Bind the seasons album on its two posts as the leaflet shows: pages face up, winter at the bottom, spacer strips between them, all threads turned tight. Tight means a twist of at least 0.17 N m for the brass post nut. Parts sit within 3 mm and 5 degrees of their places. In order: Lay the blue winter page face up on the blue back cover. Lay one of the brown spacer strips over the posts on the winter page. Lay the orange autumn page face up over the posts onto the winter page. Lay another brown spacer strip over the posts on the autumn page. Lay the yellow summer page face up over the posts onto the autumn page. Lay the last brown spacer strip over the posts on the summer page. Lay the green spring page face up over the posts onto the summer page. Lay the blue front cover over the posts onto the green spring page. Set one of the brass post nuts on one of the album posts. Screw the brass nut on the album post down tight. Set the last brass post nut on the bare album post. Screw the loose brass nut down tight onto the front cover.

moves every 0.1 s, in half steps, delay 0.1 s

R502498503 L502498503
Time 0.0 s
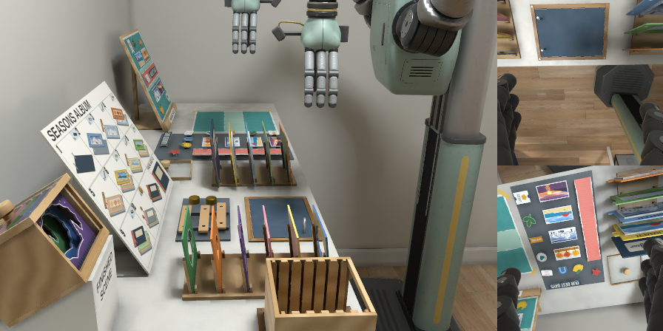C520 R503536592500600500495500400126t500425645i523574647m500574647r477574647e557458648 L541547491500600500505500600126t500576645i523426647m500426647r477426647e614461475

B500503501
B499512504
B499523508
B498534512
B498543515
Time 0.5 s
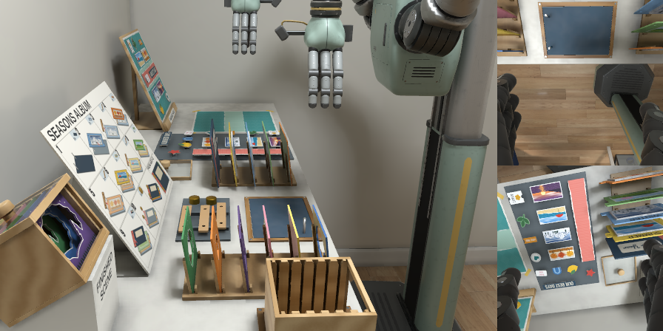C520 R503536585500600500496500400126t500425645i523574647m500574647r477574647e557458642 L543547484500600499503501600126t500576645i523426647m500426647r477426647e615461470

B497551518
B497554519
B497554519
L504496505 B497554519
B497550518
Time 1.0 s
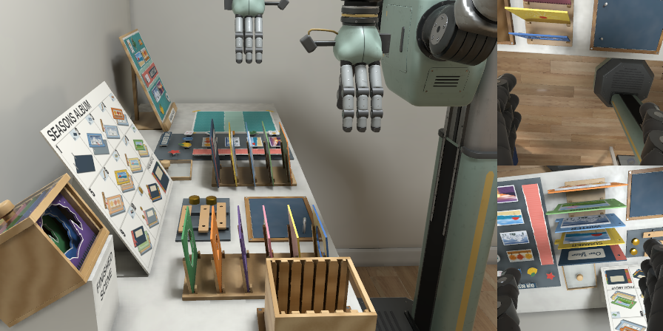C520 R505536546500600501503501400126t500425645i523574647m500574647r477574647e554458609 L552548448500600500496500600126t500576645i523426647m500426647r477426647e624461442

B497544515
B498535512
B499525509
B499514506
hold
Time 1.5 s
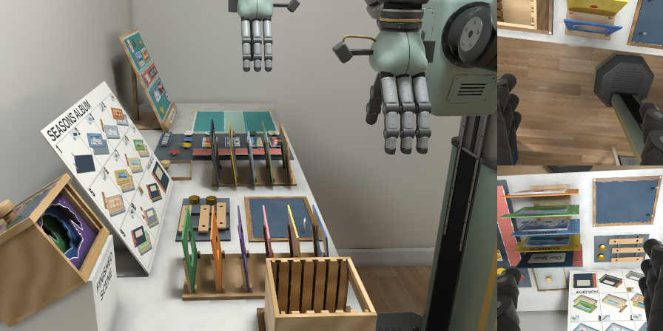C520 R508536520500600501508501400126t500425645i523574647m500574647r477574647e554458584 L560548424500600500491500600126t500576645i523426647m500426647r477426647e633461420

hold
hold
hold
hold
hold
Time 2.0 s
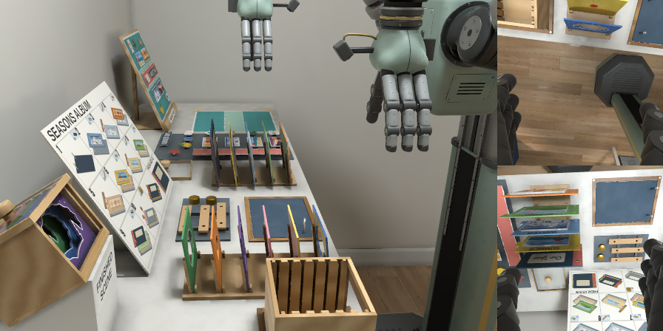C520 R508536521500600500508500400126t500425645i523574647m500574647r477574647e555458582 L560547425500600500491500600126t500576645i523426647m500426647r477426647e634461419

hold
hold
hold
hold
Lt500501499i500499499m500499499r500499499
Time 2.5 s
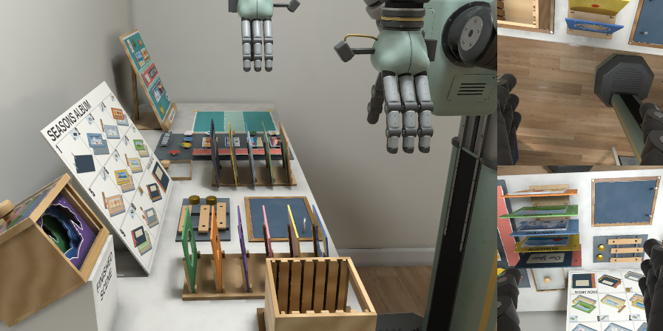C520 R508536520500600500508500400126t500425645i523574647m500574647r477574647e555458582 L560547425500600500491500600126t500576645i523426647m500426647r477426647e634461418

Lt500508495i500492496m500492496r500492496
Lt500517489i500482490m500482490r500482490
Lt500523483i500477486m500477486r500477486
Lt500521483i500479485m500479485r500479485
hold
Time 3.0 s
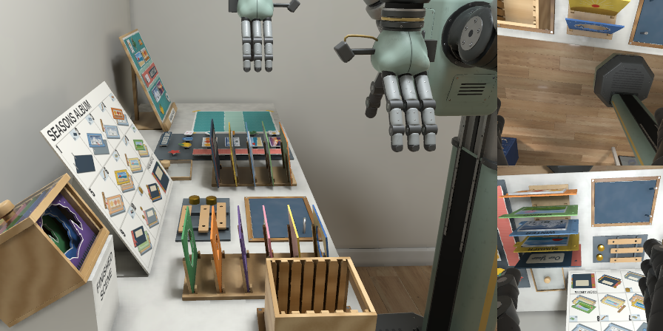C520 R508536520500600500508500400126t500425645i523574647m500574647r477574647e555458582 L560547425500600500491500600126t500591634i523407636m500407636r477407636e634461418

Lt500508493
Li500497498m500497498r500497498
hold
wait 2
L503500500501496502500
L503502498505494504500
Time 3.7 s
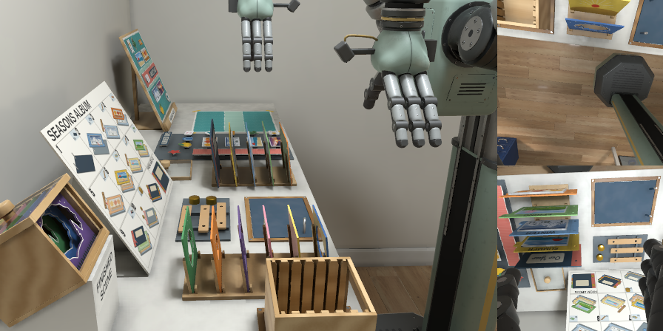C520 R508536520500600500508500400126t500425645i523574647m500574647r477574647e555458582 L560547425500600500491500600126t500602625i523397628m500397628r477397628e634461418

L504502495506492505500
L505504494508490504500
L505506494509488506500
L504508495512486506500
L503510498513486508500
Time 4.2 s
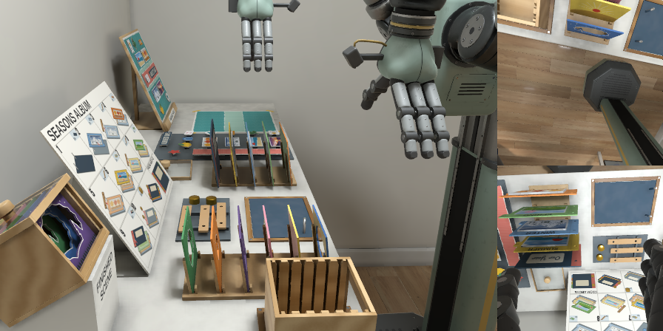C520 R508536520500600500508500400126t500425645i523574647m500574647r477574647e555458582 L561549423495600508482491598126t500602625i523397628m500397628r477397628e639466415

L503514498515484507500
L500518500517484507500e516550471
L497520502519484506500e514558468
L494524505522484506500e512562469
L490526510522484506500e509562471
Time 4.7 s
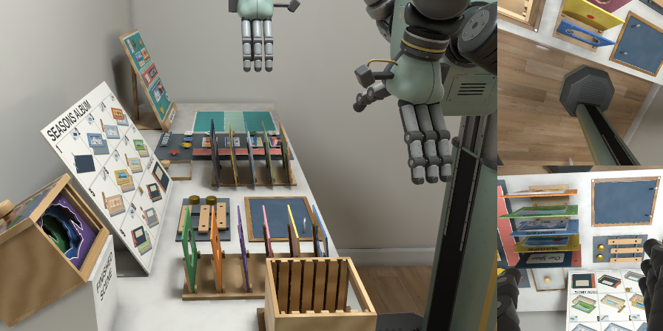C520 R508536520500600500508500400126t500425645i523574647m500574647r477574647e555458582 L560554422486596523468474591126t500602625i523397628m500397628r477397628e644478408

L484528519524484505500e501568470
L482528526522486504500e493572470
L475528530524490502500e485572472
L470528537526492501500e476572473
L466526545524492500500e468570476
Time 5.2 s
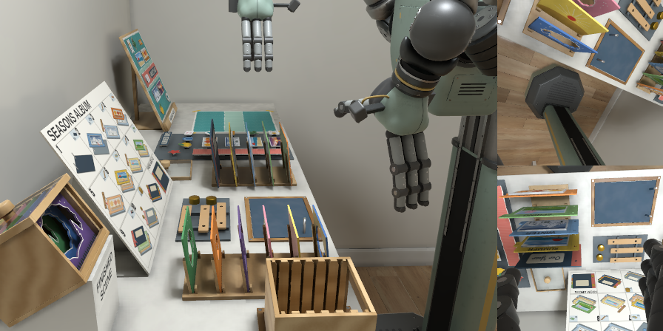C520 R508536520500600500508500400126t500425645i523574647m500574647r477574647e555458582 L554562428479588543459452578126t500602625i523397628m500397628r477397628e645497400

L463522551522496499500e460566479
L461520558522498499500e452562485
L458516562520500498500e445554488
L456512566516502496500e433548489
L454508570514506495500
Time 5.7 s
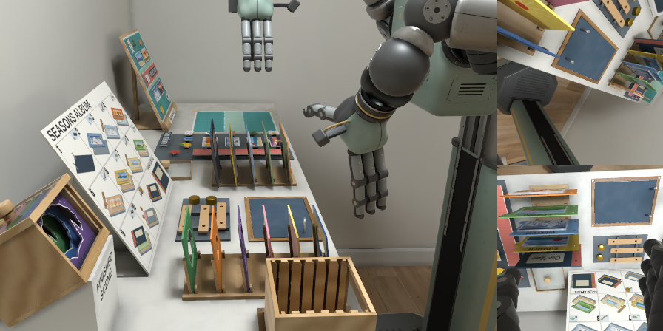C520 R508536520500600500508500400126t500425645i523574647m500574647r477574647e555458582 L542568443479578559456438565126t500602625i523397628m500397628r477397628e634514395

L457502570510508493500
L460500568505508494500e422518502
L462496567501508494500e423502506
L465492565498508494500e423490513
L469492559494506492500e423482516
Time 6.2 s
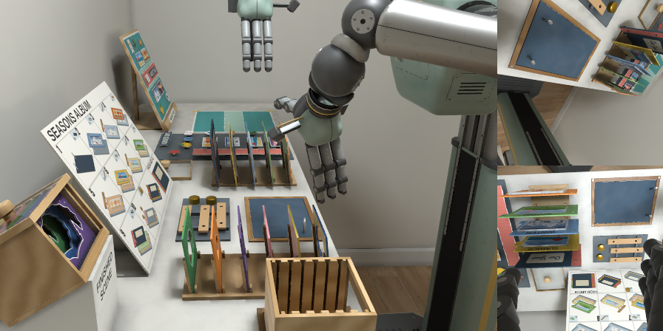C520 R508536520500600500508500400126t500425645i523574647m500574647r477574647e554458582 L530569462489575565457437565126t500602625i523397628m500397628r477397628e613520395

L471490553491506491500e426470517
L474488546488506494500e431466520
L475488540485504496500e438460523
L476488535482502496500e442452525
L476488525479498495500e445450530
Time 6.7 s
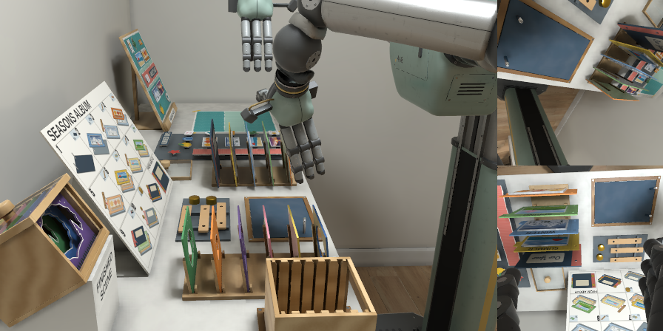C520 R508536520500600500508500400126t500425645i523574647m500574647r477574647e555458582 L523567474498582557456448573126t500602625i523397628m500397628r477397628e593512400

L476486518478496496500e452444532
L478486511479494498500e461438535
L478484504477492499500e467442533
L479482498477490502500e473446534
L481482494477490502500e477446534
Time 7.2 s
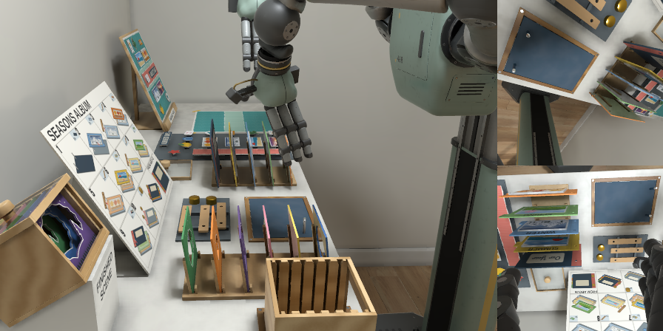C520 R508536520500600500508500400126t500425645i523574647m500574647r477574647e555458582 L516563476498592539450465579126t500602625i523397628m500397628r477397628e582497409

L480482490480490502500e482450533
L482482488482490503500e486452532
L485482486482490503500e491456529
L488480487484492504500e494462526
L489482488486492505500e495470524
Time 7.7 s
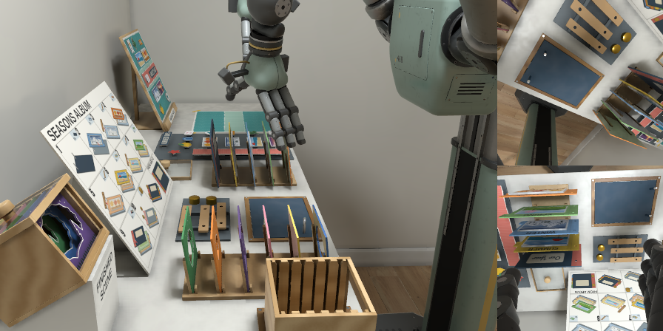C520 R508536520500600500508500400126t500425645i523574647m500574647r477574647e555458582 L510559472493597522443478579126t500602625i523397628m500397628r477397628e579483417

L493486490490492503500e496476518
L495488494491494501500e496482515
L496490495e497488512
hold
L501496502498500501500
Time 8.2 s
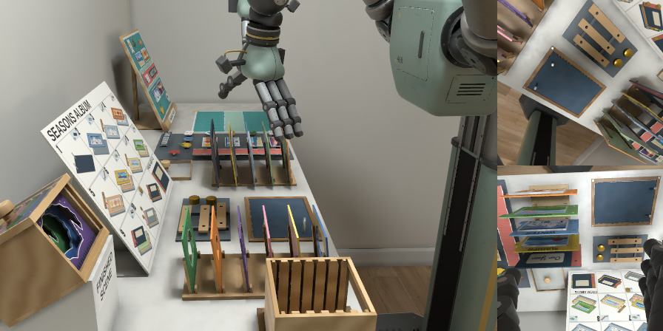C520 R508536520500600500508500400126t500425645i523574647m500574647r477574647e555458582 L508556469490598514440483578126t500602625i523397628m500397628r477397628e578477421

hold
hold
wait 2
L504498505
hold
hold
